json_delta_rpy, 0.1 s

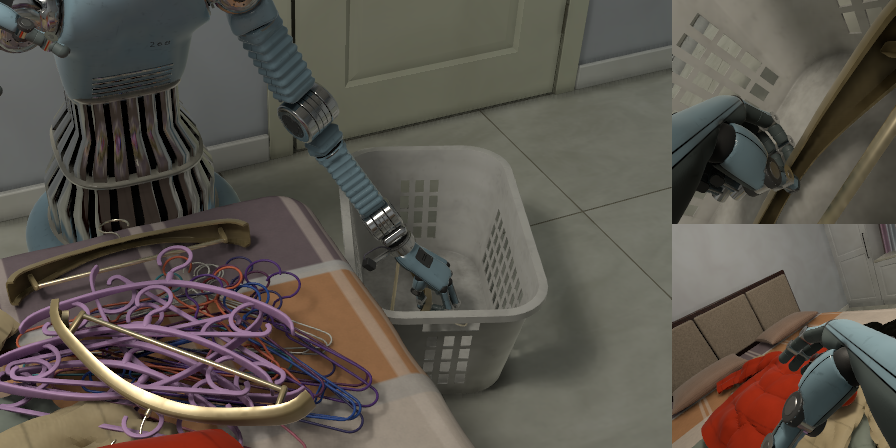R 622 -229 948, 68 57 -45, 66 -75 3, 108, tips 16 23 126, 25 155 127, 7 155 127, -11 156 122, -28 156 103. L 363 539 66, -25 -9 -97, -65 -73 23, 9, tips 17 -76 125, 25 -101 127, 7 -102 127, -10 -65 57, -22 -62 51. Camera 1842 -343 1606, -72 32 -61, 40 92 1

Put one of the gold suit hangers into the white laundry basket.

{"left": {"position": {"x": 0.3, "y": 0.3, "z": 0.3}, "grip": 0.01, "thumb": {"thumb_x": 0.6, "thumb_y": 3.9, "thumb_z": 1.6}, "index": {"index_x": 0.3, "index_y": -2.2, "index_z": 0.7}, "middle": {"middle_x": 0.3, "middle_y": -2.8, "middle_z": 1.0}}}
